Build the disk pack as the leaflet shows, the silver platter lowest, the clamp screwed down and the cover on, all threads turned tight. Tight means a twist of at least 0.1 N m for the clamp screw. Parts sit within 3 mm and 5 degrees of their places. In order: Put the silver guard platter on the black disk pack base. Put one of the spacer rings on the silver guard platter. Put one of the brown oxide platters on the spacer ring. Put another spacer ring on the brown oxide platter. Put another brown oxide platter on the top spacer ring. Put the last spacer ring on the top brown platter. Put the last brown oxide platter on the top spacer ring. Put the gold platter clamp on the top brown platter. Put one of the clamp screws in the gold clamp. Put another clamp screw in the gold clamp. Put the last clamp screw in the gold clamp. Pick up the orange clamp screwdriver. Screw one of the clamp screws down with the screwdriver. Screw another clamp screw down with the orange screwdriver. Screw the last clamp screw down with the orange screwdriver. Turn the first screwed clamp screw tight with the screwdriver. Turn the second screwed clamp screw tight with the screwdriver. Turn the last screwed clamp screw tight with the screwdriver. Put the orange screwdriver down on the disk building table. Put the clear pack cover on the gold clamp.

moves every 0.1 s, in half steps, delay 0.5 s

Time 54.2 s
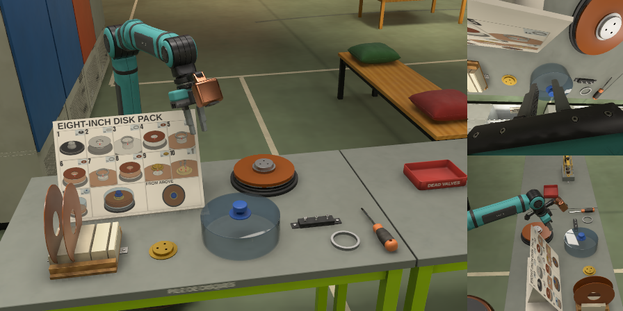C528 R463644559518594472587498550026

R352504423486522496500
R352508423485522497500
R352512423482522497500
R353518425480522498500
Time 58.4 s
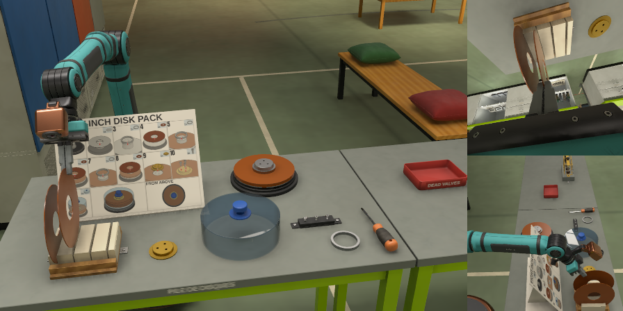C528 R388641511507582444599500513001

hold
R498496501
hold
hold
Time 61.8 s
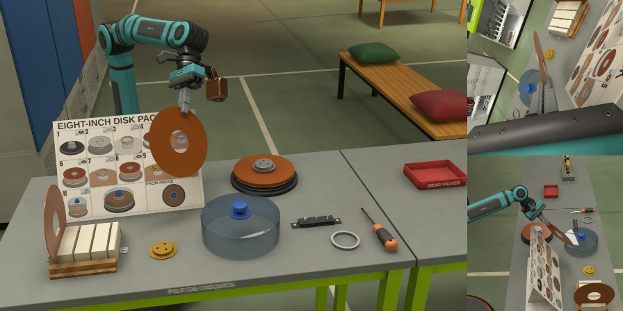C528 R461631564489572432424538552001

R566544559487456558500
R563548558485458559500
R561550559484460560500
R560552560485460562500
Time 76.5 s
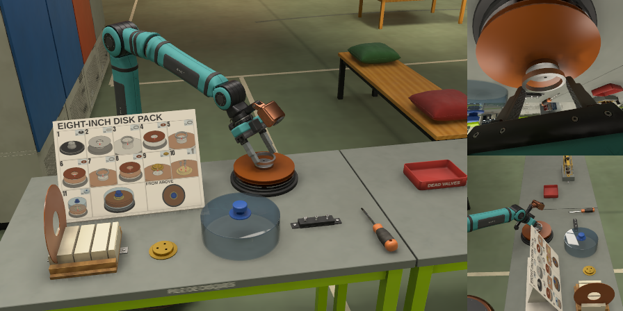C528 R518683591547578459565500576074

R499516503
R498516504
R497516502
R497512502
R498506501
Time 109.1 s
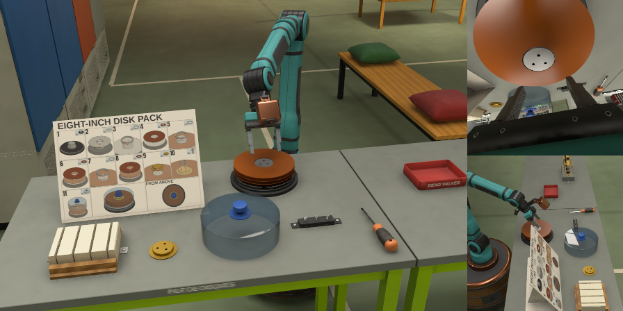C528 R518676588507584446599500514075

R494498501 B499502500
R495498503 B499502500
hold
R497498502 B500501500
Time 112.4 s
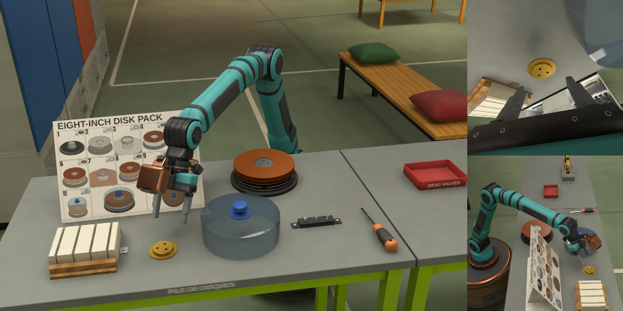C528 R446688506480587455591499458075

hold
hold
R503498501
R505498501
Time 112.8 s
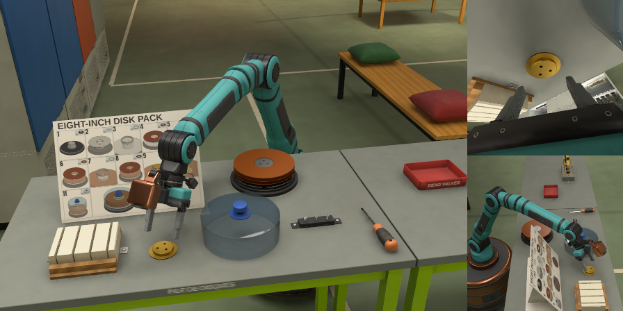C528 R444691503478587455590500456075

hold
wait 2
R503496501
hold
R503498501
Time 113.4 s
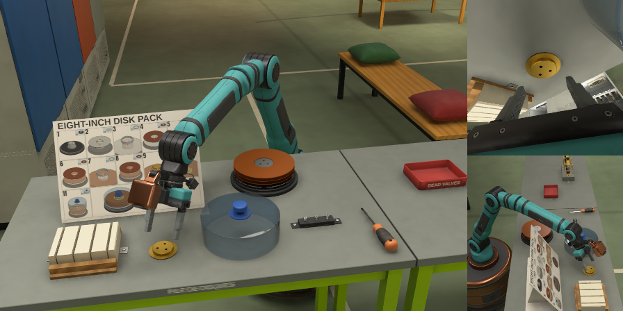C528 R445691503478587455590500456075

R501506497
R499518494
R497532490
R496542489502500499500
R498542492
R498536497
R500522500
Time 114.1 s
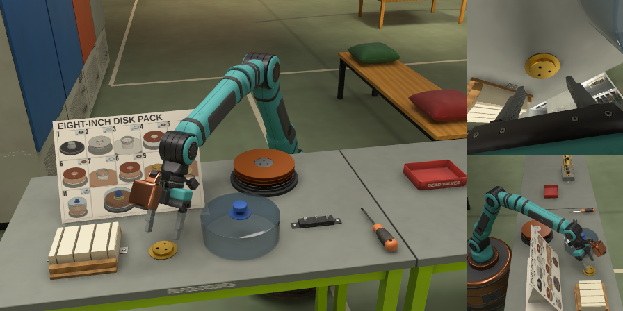C528 R445692503478587455590500456075

hold
hold
hold
R503498501500500500460
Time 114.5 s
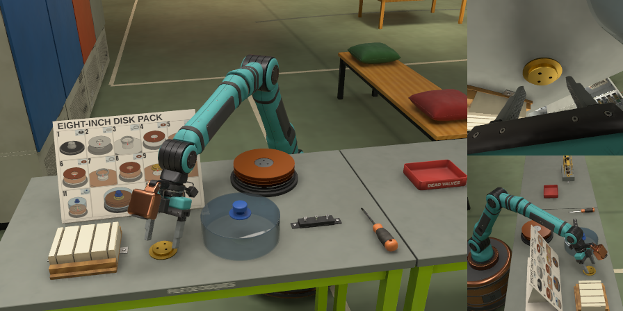C528 R444699501479587456590500456075

R503498501500500500460
R503498501500500500460
R501498502501500502490
R501496502501500502490
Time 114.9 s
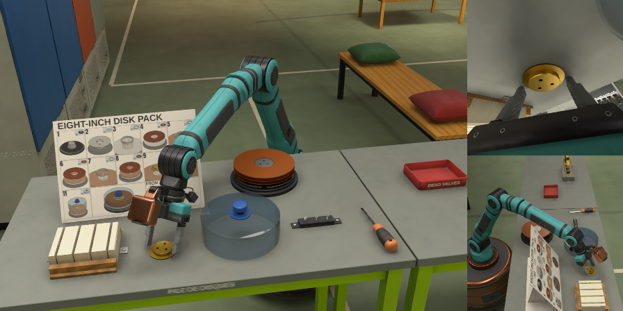C528 R444701501479587456590500456075

R501498502500500500490
hold
R501498502498500501500
hold
hold
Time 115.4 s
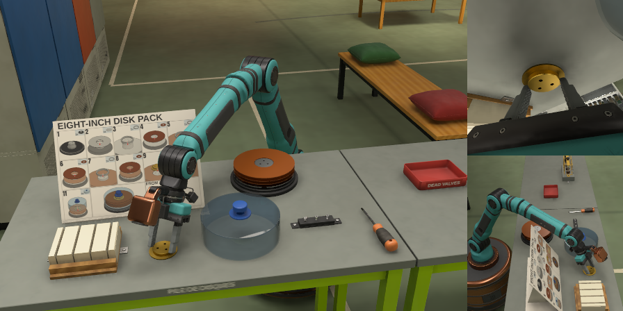C528 R444701501479587456590500456055

hold
hold
R503484501
R505468504
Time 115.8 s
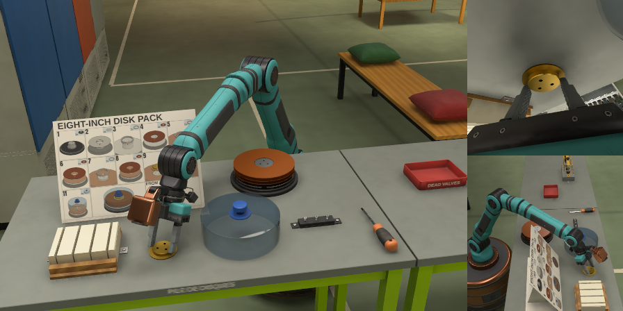C528 R444701501479587456590500456055

R513442518
R522422538502498499500
R538408566503496498500
R553406589
R567414609503496498500
R577424619503494498500
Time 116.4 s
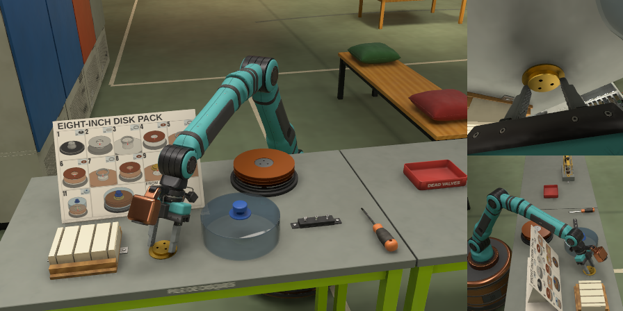C528 R444698501478587455590500456055

R587440623505494497500
R594454624505492497500
R599468625505492497500
R603476623503492498500
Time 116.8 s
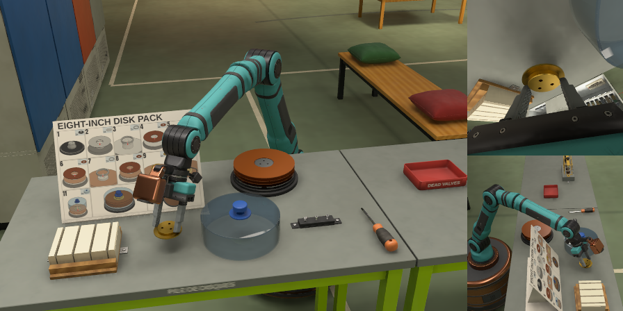C528 R450685511480588456591500458055

R605484624504492500500
R604488622503492501500
R607492623502490499500
R606496621500490500500
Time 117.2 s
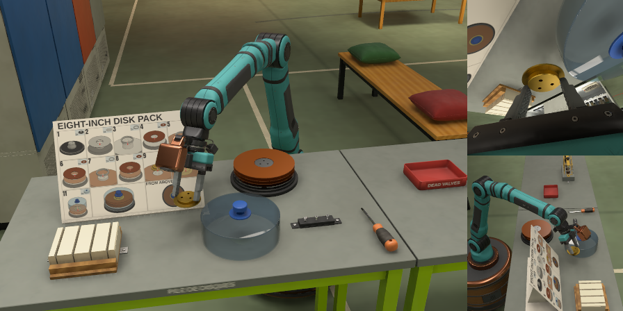C528 R463676530482589457592500461055

R606500621500490500500
R606504621498490501500
R605510620497490499500
R603514616496490500500
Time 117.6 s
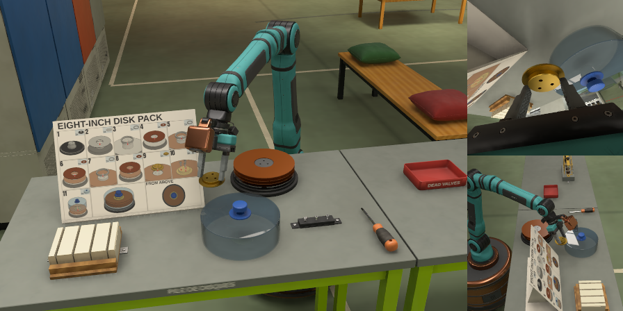C528 R480674550484589458594500465055

R593520606496492500500
R579526591496492500500
R559526568496494500500
R541524548
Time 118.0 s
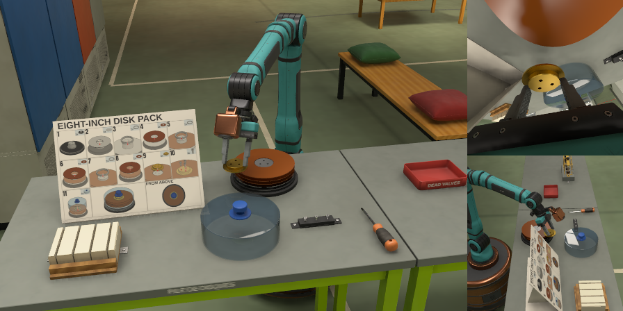C528 R497674569486589456596501471055

R522514527
R511506515
hold
hold
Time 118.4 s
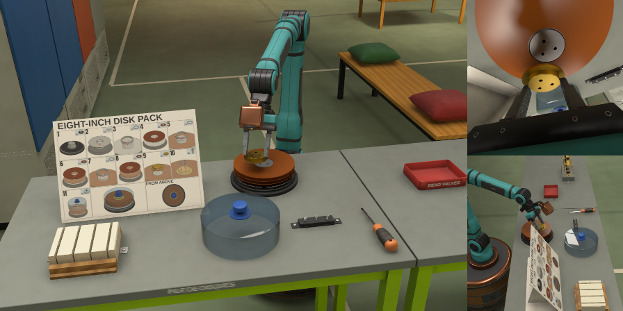C528 R513678587488587453597500476055

hold
hold
hold
hold
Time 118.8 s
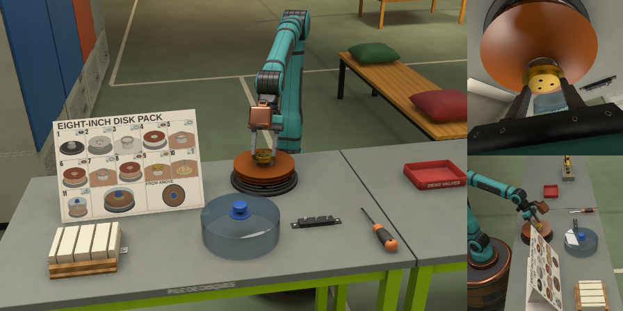C528 R516680590488587452597500476055

R498498501
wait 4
R501502502
R501508502
R501516502
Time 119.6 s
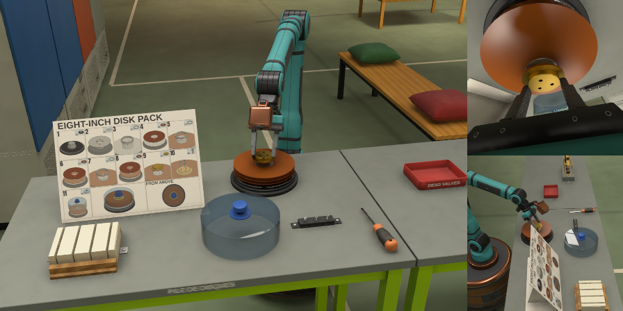C528 R516681590488587452597500476055

R501520502
R501520502
R501516502
hold
R499502503
hold
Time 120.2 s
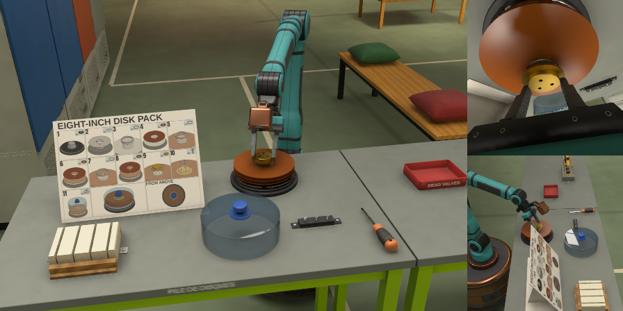C528 R516683590488587452597500476055

hold
R501498502
R501498502500500500513
hold
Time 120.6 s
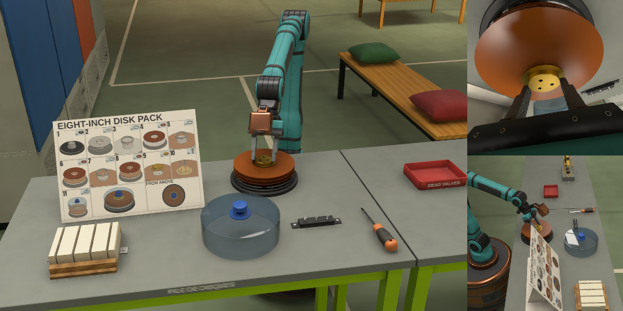C528 R516685590488587452597500476055

hold
hold
R501496502
R501484502
R502472496
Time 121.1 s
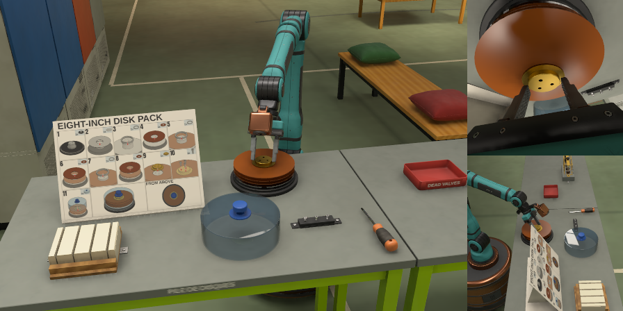C528 R516685590488587452597500476068

R512462472504498500500
R522462441513494499500
R538474405521490497500
R548488378528488496460
R557504366532486496460
R560516360534486495460
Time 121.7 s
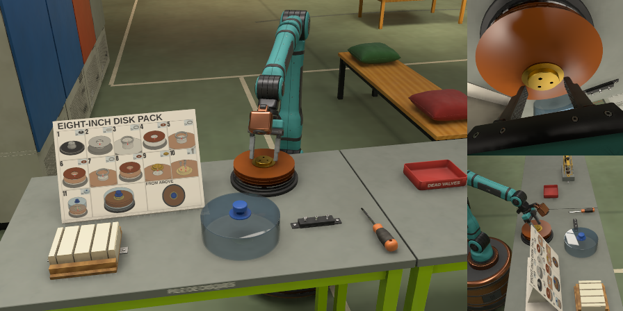C528 R516682589488587452597500476068

R563524360534486495473
R563528360534488495500
R562532363532488496500
R560536367532488496500
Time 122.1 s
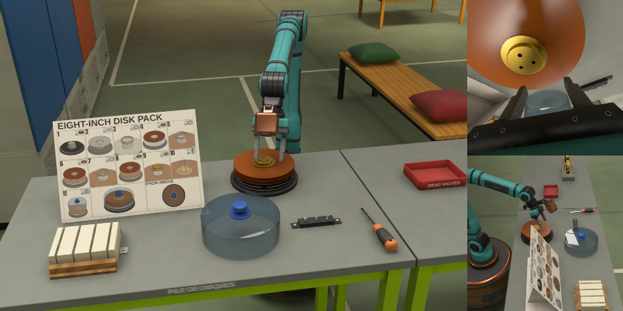C528 R522679575492592462598501481057

R553538380528490496500
R545538398523492496500
R534534426517494497500
R524528449511496499500
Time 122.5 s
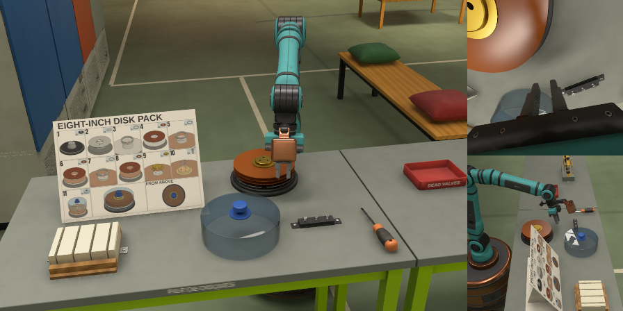C528 R532683552496598481599502489020

R513518474
R506508490502498499500
hold
hold
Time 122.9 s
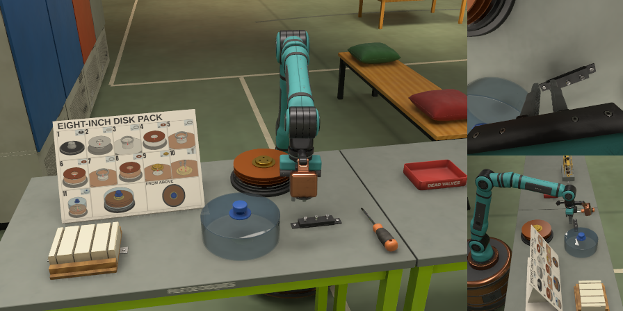C528 R540689532499600496600501495020

hold
hold
R498508501
R498520501
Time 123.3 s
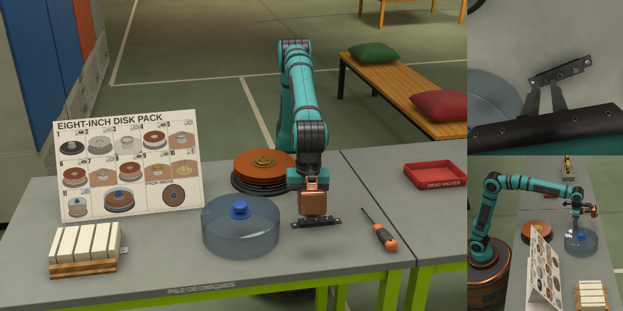C528 R542693527500600500600500497020

R498528501
R498526501
R498516501
hold
R499502503
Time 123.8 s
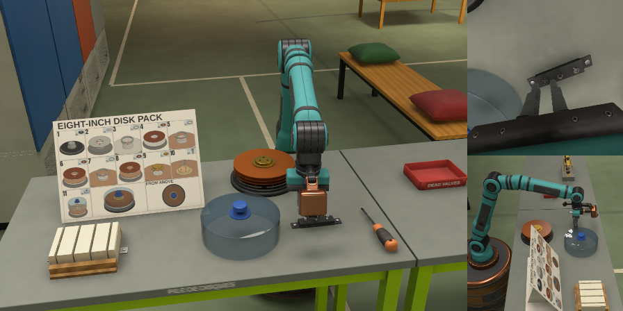C528 R542695527500600500600500497020

hold
R501498502500500500480
hold
hold
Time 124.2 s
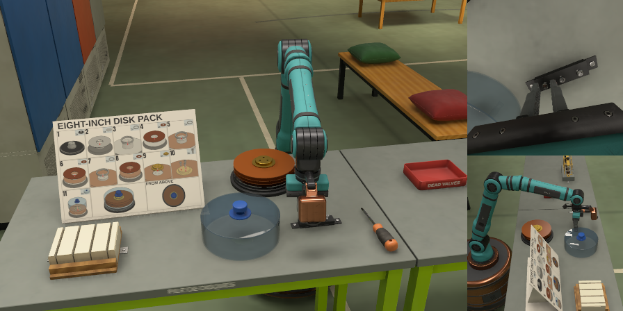C528 R542698527500600500600500497020

hold
hold
hold
R499486503
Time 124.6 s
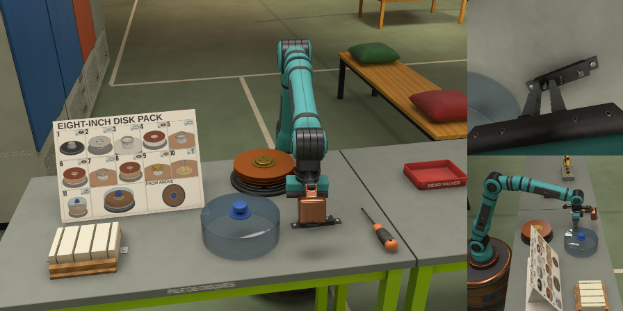C528 R542698527500600500600500497009

R500476504
R500464504
R499458505
R495456515500502500500
R487454533500504500500
R477452561500506500500
R465450589500508500500
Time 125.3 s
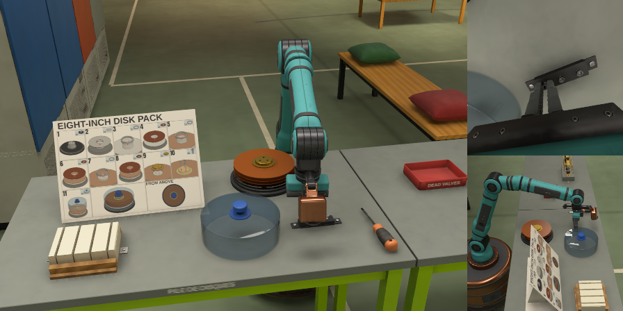C528 R542696527500600500600500497009

R457448614502510499500
R450452630502512499500
R448456638502512499500
R447458641500512500500
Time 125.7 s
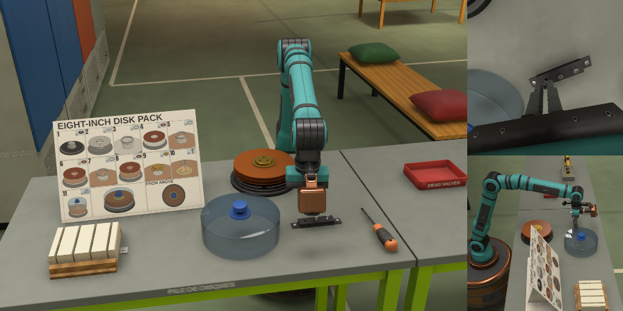C528 R541690530500600500600500495009

R447462641500512500500
R447464641501514502500
R447472641501514502500
R447478641501514502500
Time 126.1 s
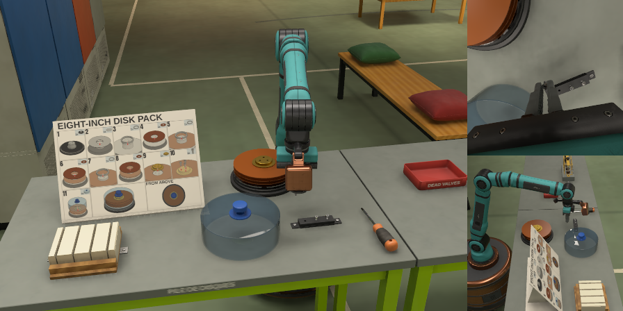C528 R535682547500600500599500490009

R452488629500512500500
R458498612500510500500
R469508582
R480512558501504502500
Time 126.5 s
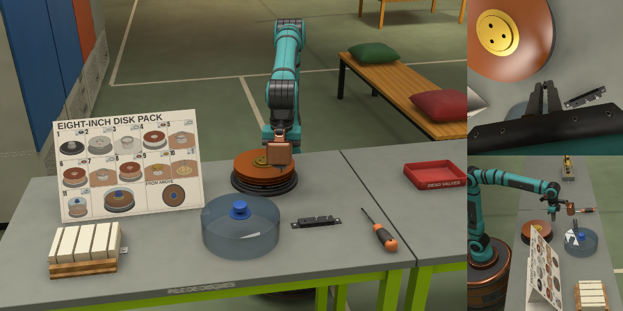C528 R526676570500600500598500483009

R490510531
R496504516
hold
hold
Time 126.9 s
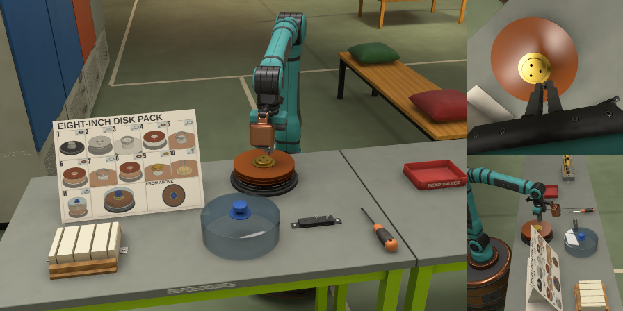C528 R519675590501600499597499476009

hold
R501504502
R501512502
R501518502
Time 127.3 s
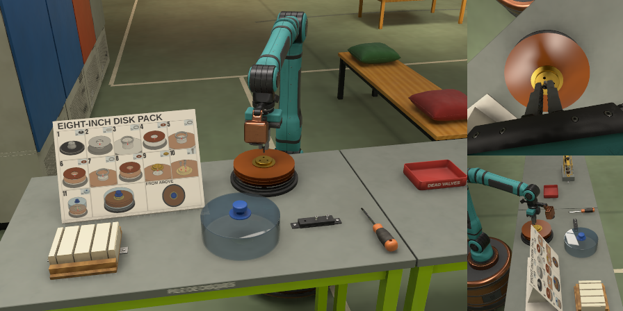C528 R517676596500600500597500475009

R499520503
R499518503
R499516503
R501516502
R501516502
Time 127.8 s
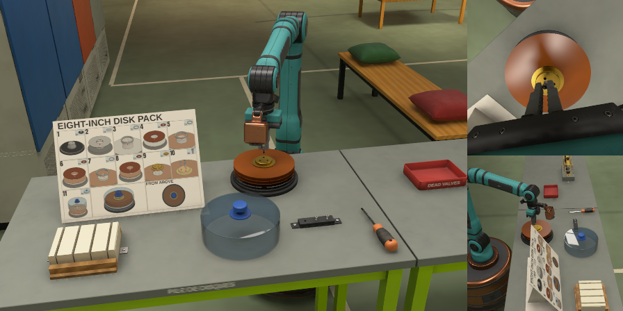C528 R517678596500600500597500475009

R501516502
R501516502
hold
hold
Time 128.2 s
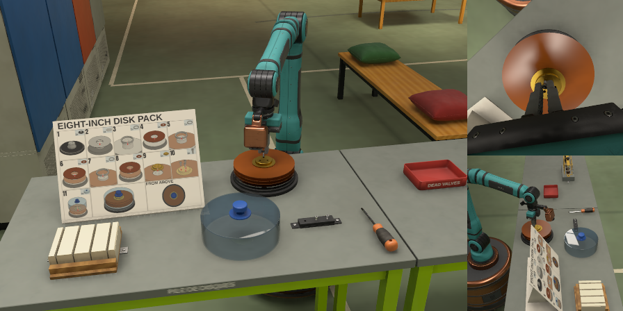C528 R516681596500600500597500475009

hold
R499498503500502500510
R499498503500502500504
R499496503
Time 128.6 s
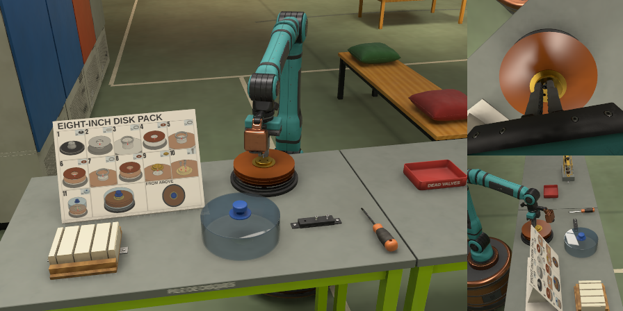C528 R517684596500600500597500475009

R501486502
R504476495500498500500
R515466473500496500500
R528466447500492500500
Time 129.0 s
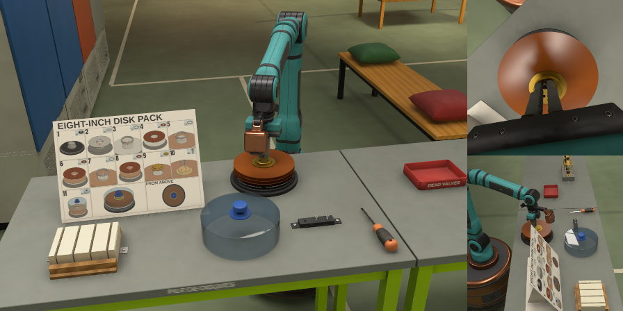C528 R517684596500600500597500474019

R544476415500490500500
R555486395500488500506
R562500379500486500500
R566508373500486500500
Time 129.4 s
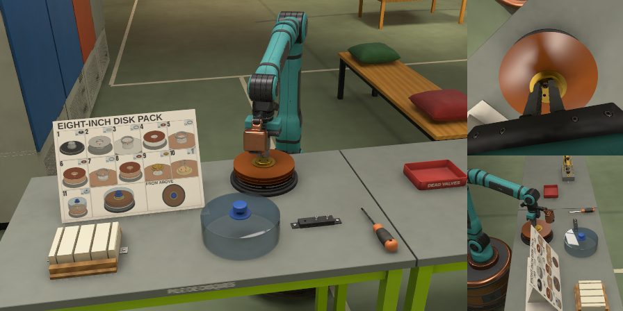C528 R517682595500600500597500474013

R567516372500486500500
R569520371499486498500
R567524372499486498500
R567528372499486498500
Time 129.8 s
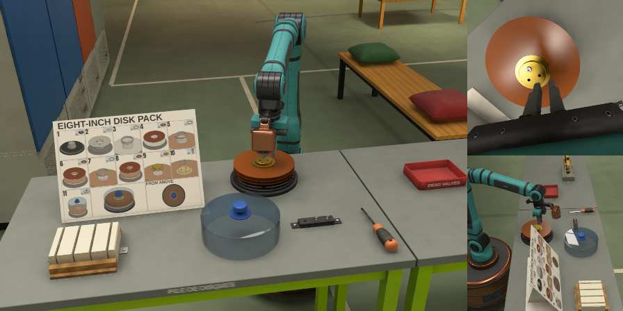C528 R524679579500600500598500481019

R566532373499486498500
R563534376497486499500
R556536392497488499500
R547536409497490499500
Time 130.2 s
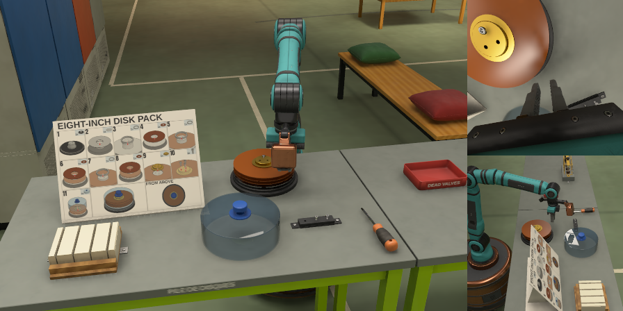C528 R534681561500600501599501488019

R534532435499492498500
R524526457
R512514477
R505504493498498501500
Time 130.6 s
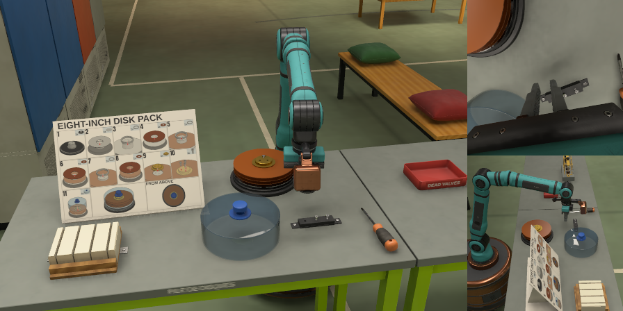C528 R544687540500600501600500496019

hold
hold
hold
hold
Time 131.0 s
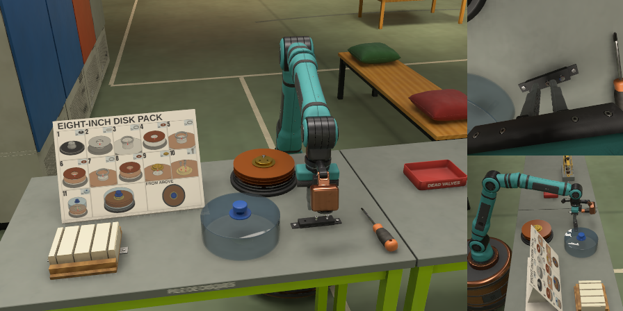C528 R550692529500600501600500500019

hold
R498498501
hold
hold
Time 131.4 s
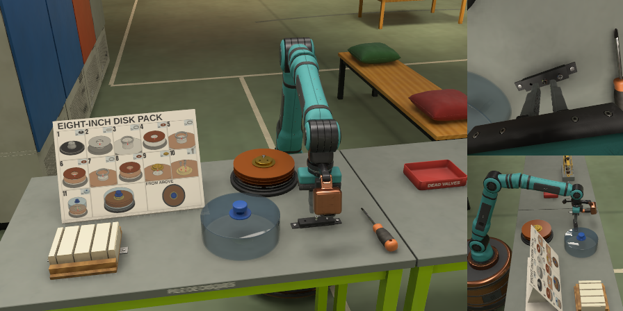C528 R550693528500600500600500501019

R498508501
R499518503
R499526503
R499526503
R498518501
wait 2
R499498503
R499498503500500500480
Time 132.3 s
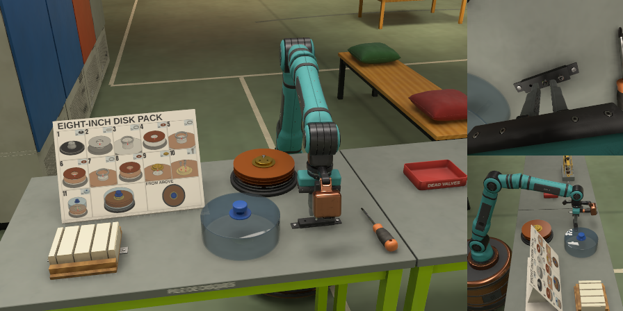C528 R550696528500600500600500501019

hold
hold
hold
hold
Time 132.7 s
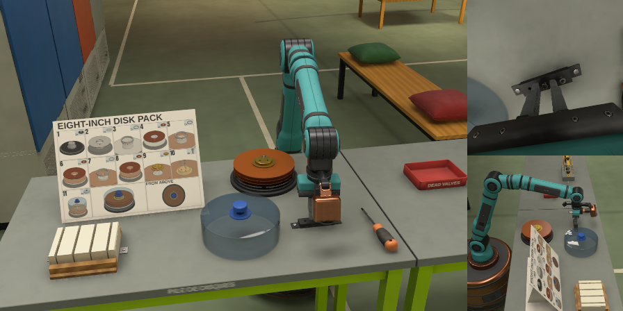C528 R550698528500600500600500501019

hold
R499486503
R499474503
R499460503
R497454506
R490452522499502498500
R477450545500506500500
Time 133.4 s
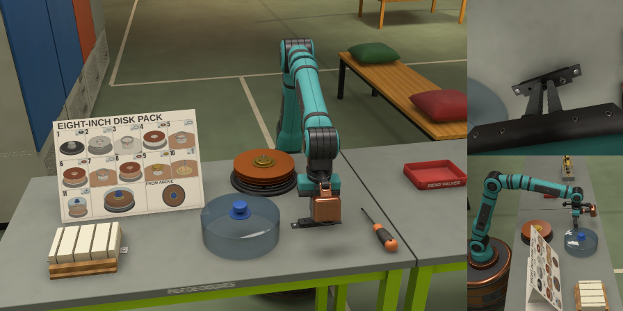C528 R550698528500600500600500501009

R461448577500508500500
R447446604500512500500
R436450626502514499500
R429452637502514499500
